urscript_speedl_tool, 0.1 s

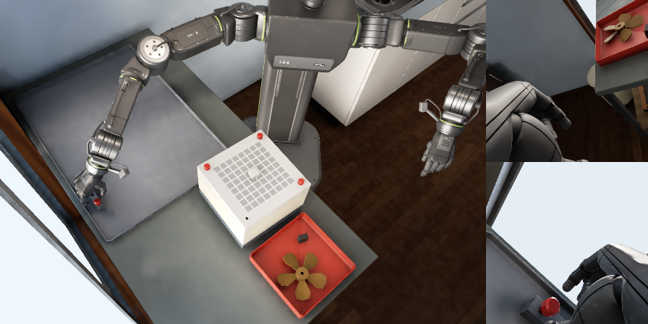R -385 1075 526, 0 100 0, -74 0 -67, 22, tips 12 15 104, 13 63 105, 5 36 62, -9 33 56, -18 33 50. L 554 931 578, 0 100 0, 30 0 95, 24, tips 12 -14 104, 12 -65 105, 6 -37 62, -8 -34 55, -18 -33 50. Base. Camera 1138, 4 85 52, 100 -5 0

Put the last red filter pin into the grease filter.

speedl(in_tool([0.001, 0.002, 0.014, 0.00, 0.00, 0.00]), a=5) # right
rq_move(236) # right
set_thumb([0.000, 0.000, 0.000]) # right
set_index([0.000, -0.021, 0.000]) # right
set_middle([0.000, 0.000, 0.000]) # right
set_ring([0.000, 0.000, 0.000]) # right
set_little([0.000, 0.000, 0.000]) # right
speedl(in_tool([0.000, 0.000, 0.000, 0.00, 0.00, 0.00]), a=5) # left
rq_move(177) # left
set_thumb([0.000, 0.000, 0.000]) # left
set_index([0.000, 0.000, 0.000]) # left
set_middle([0.000, 0.000, 0.000]) # left
set_ring([0.000, 0.000, 0.000]) # left
set_little([0.000, 0.000, 0.000]) # left
set_base([0.000, 0.000, 0.00])
